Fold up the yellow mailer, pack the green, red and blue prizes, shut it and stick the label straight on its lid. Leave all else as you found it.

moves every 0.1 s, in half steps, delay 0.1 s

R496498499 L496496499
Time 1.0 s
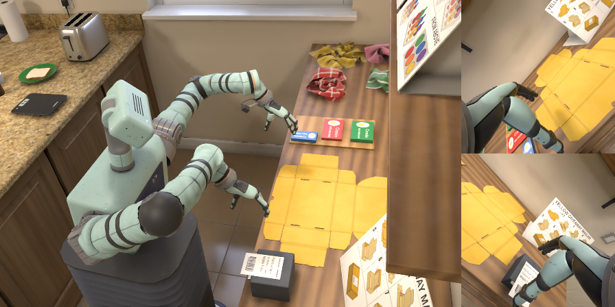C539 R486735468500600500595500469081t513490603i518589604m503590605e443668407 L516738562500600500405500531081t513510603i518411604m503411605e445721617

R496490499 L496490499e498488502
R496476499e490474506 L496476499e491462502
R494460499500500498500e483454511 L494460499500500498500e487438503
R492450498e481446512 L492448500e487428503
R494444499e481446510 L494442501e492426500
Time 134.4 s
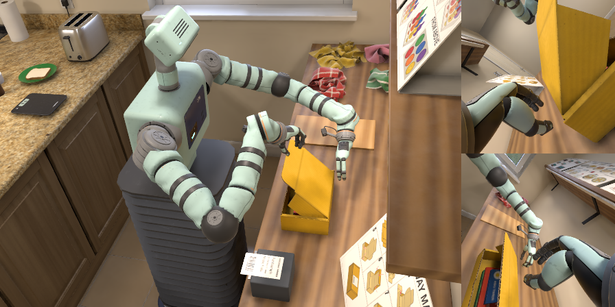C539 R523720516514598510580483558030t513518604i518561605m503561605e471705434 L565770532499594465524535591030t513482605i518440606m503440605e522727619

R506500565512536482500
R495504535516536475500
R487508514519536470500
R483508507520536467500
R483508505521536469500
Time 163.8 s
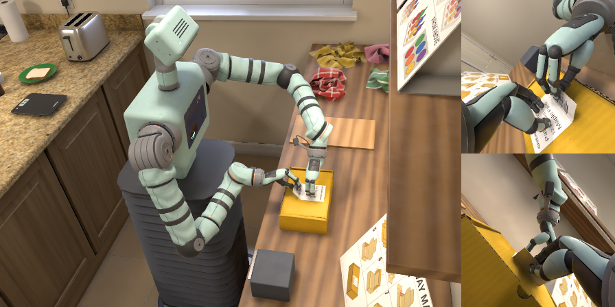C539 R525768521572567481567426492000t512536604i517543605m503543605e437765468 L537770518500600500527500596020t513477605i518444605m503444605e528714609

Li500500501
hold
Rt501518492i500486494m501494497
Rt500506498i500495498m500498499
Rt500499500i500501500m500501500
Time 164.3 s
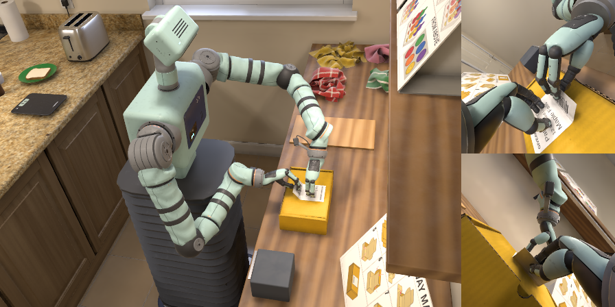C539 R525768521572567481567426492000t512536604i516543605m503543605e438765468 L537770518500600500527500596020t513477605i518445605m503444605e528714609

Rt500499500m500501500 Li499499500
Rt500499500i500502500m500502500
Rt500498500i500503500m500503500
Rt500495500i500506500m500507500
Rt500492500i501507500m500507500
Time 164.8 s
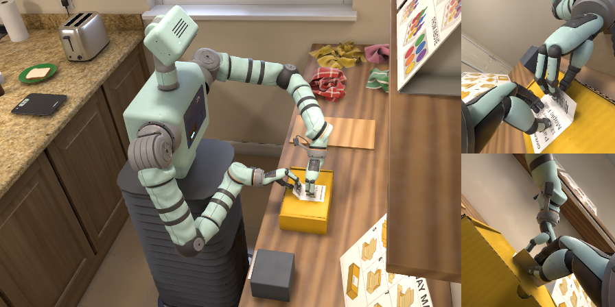C539 R525768521572567481567426492001t512532604i516546605m503546605e438765468 L537770518500600500527500596020t512477604i517445605m503444605e528714609

Rt501492499m500506500
Rt500493499i501503500
R500496500501500502500 Li500499501
R502496499504500513500t500497500e507498502 Lm500500501
R503496497507500527500t500499500
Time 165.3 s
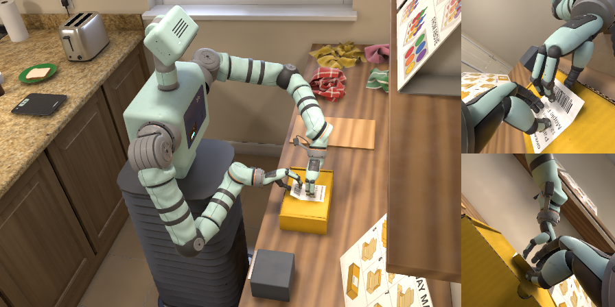C539 R525768521572567481567426492017t513523604i517552605m503553605e438765468 L537770518500600500527500596020t512477604i517445605m503444605e528714609

R504494499510500530500
R504494499510500530500t500501501 Li501499500
R504496499509500533500t500502501 Lt501500500
R502496499509500531500t500502501e514504527
R490490503505500517500t500503500 Li500499500
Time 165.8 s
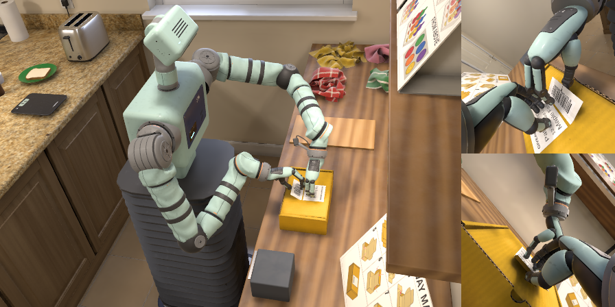C539 R526768521550586488585449487018t513522604i517552605m503553605e440766474 L537770518500600500527500596020t513477605i518445606m504445605e528714609

R479484506502500506500
R471478508t500502500
R471476508
R483484505
hold
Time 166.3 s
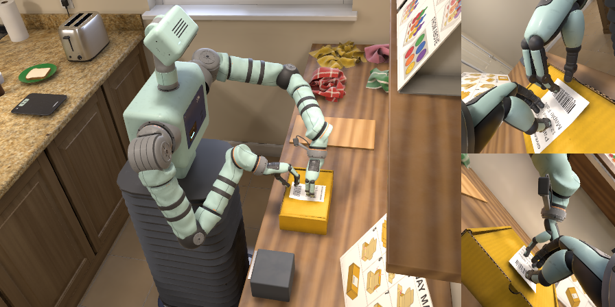C539 R520764522543590490589456486015t513525605i517552605m503553605e438768479 L537770518500600500527500596020t513477604i518444606m504445605e528714609

Lt500499500
hold
Lm499499501
hold
R485490483499498496500 L501500502
R459478451499496488500e461492436 L502488501
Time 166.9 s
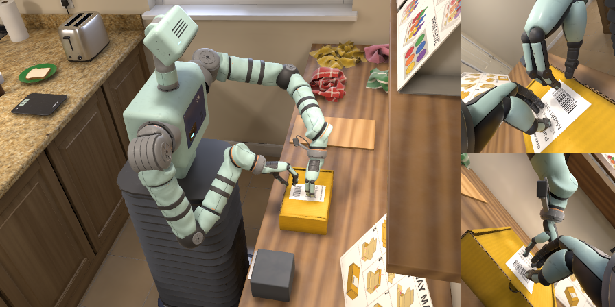C539 R519763522543590490589456486014t513526605i517552605m503553605e437768479 L537770518500600500527500596020t512477604i518444606m503445605e528714609

R446474426500494479500e438476390 L515482496m500499500
R448482411501490473500e424452361 L534486487t500501500
R454490403499488467500e414426354 L534498487m501500499
R458492400499490465500e407406366 L517512493
R457490404499490465500e404394392 L504514501m500501500
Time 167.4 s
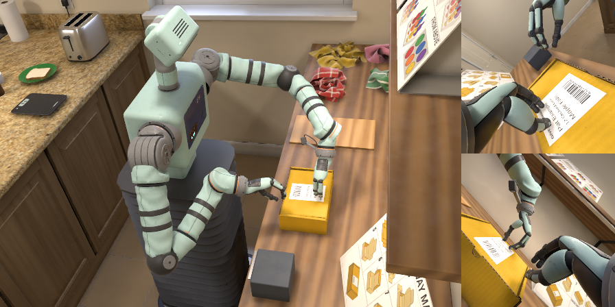C539 R508759499564577494576436493014t513526605i517552605m503553605e420758449 L543769516500600500527500596021t512477604i518444606m503444605e529713605

R457490406497488466500e403390421 Li500501500
R468494430497488474500e429416453 L499504504
R486498471
L497496505
R501498502 L492482508
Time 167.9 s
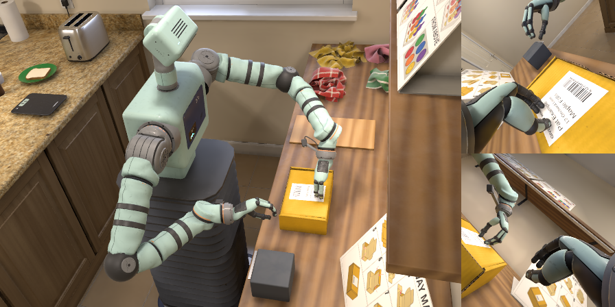C539 R501757482579562499562421499014t513526605i517552605m503553605e400735431 L543770515500600500527500596020t512477604i518445606m503445605e528714605

L466472513
L425470523
L414484526
L431506521
L454524515e497508513
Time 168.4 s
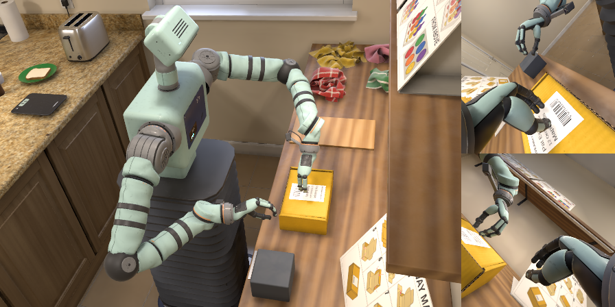C539 R501757482579562499562421499014t513526605i517552605m503553605e400735431 L529766520501600500527500596020t512477604i518445606m503445605e529710612

L475530509
L489522505
hold
L497504503i500499500
hold
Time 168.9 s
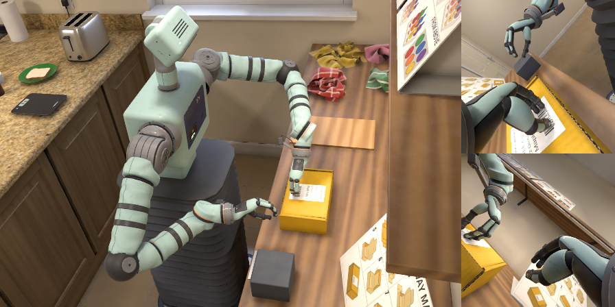C539 R501757482579562499562421499014t513526605i517552605m503553605e400735431 L524771521500600500527500596020t512477604i518445605m503445605e528712614

L499490504t501499500m501499500
L500464506
L506448521
L514458550
L522472573
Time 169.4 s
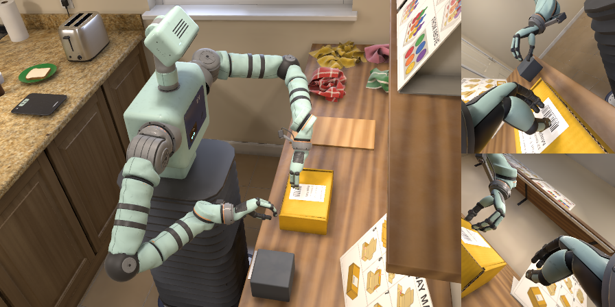C539 R501757482579562499562421499014t513526605i517552605m503553605e400735431 L525764524500600500527500596020t513477604i518444605m504444605e529708616

L528478588
L530480593m499500500
L530484593
L532482593
L532482593
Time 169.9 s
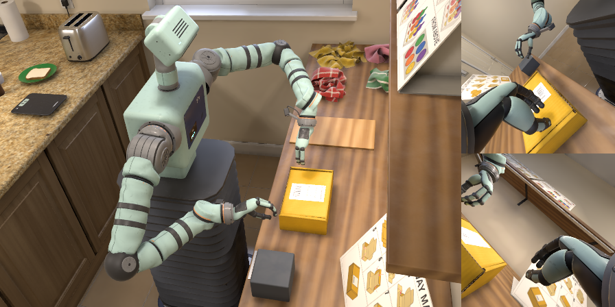C539 R501757482579562499562421499014t513526605i517552605m503553605e400735431 L533759548500600500527500596020t513477604i518444605m503444605e524703637

R498498501 L522486573
L510492535
hold
hold
hold
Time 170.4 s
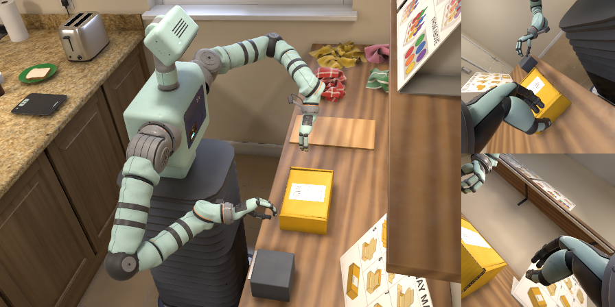C539 R501757482579562499562421499014t513526605i517552605m503553605e400735431 L537757560500600500527500596020t513477604i518444605m503444605e518700648

hold
hold
R497496503
hold
L498498501
hold
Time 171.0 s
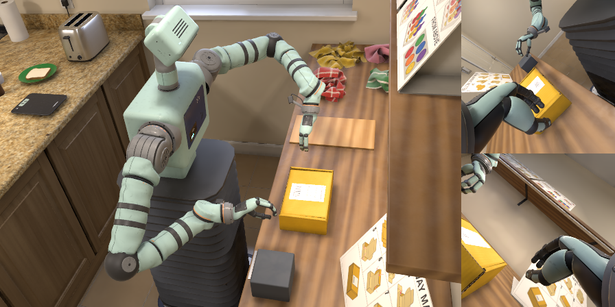C539 R501757482579562499562421499014t513526605i517552605m503553605e400735431 L537757560500600500527500596020t513477604i518444605m503444605e518700648

hold
R506484478499496511500t500497500i500503500m500503500 L501482518t500503500i500497500m500497500
R516470452500492521500t500492500i500508500m500508500 L505466534t500509500i500492500m500492500
R518464445499492525500t500487500i500514500m500513500 L507460540t500514500i500487500m500486500
R516464446499494525500t500485500i500515500m500515500 L507462540t500512500i500488500
R516464446499494525500 L507462540t500508500
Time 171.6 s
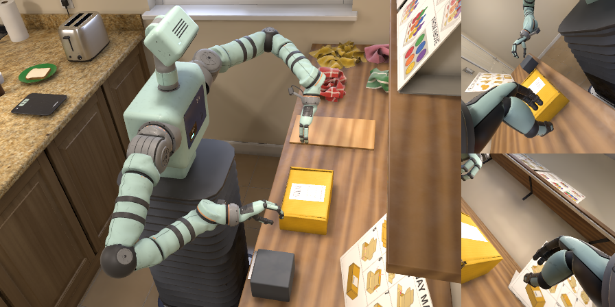C539 R504752473568573502573432503033t513517605i517563605m503562605e404720422 L539750567500600500527500596039t513486605i518435606m503434605e515696652

R517466450498494523500 L507462540
R510478470500496515500 L507460540
R502490491 L506464538
L502478522
L498490507
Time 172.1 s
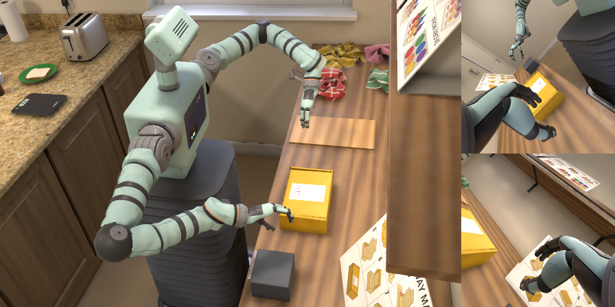C539 R507747464557582505582443506049t513509605i517570605m503571605e408698417 L541740577500600500527500596050t513492604i518430605m503430605e509690659

hold
hold
hold
hold
R496498501 L499498502
L499500502
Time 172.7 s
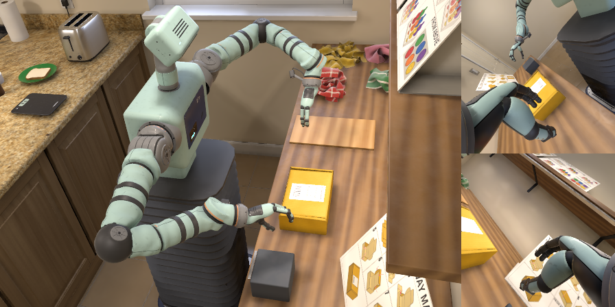C539 R507747464557582505582443506049t513508605i517570605m503571605e408699417 L541740577500600500527500596050t513492604i518430605m503430605e509689659

hold
hold
hold
hold
hold
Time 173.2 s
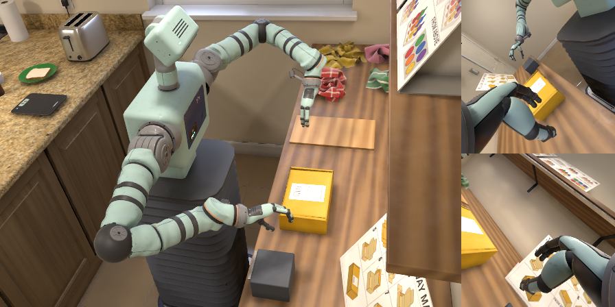C539 R507747464557582505582443506049t513508605i517570605m503571605e408699418 L541741578500600500527500596050t513492604i518430605m503430605e509690659

hold
hold
hold
hold
hold
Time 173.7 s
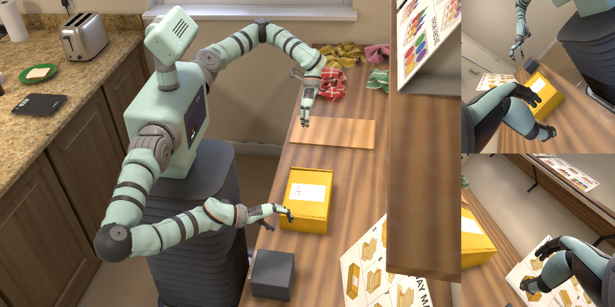C539 R507747464557582505582443506049t513508605i517570605m503571605e408699418 L541741578500600500527500596050t513492604i518430605m503430605e509690659

done
